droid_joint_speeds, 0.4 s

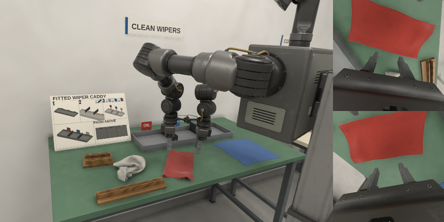R joints 83 -3 -110 103 -70 -17 150, 402 21 96, 8 7 -99, 69 -72 0, 54. L joints 94 11 -126 95 -53 3 37, 499 119 97, -3 -2 -100, -69 72 0, 54. Torso joints 846. Base. Camera -236 849 583, 70 -66 -28, -67 -74 6

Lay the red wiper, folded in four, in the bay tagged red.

[-0.19, -0.05, -0.08, -0.29, 0.16, -0.20, -0.05, 0.32, -0.20, -0.10, -0.04, -0.29, 0.04, -0.08, -0.34, 0.48, -0.002, 0.000, 0.000, 0.000]
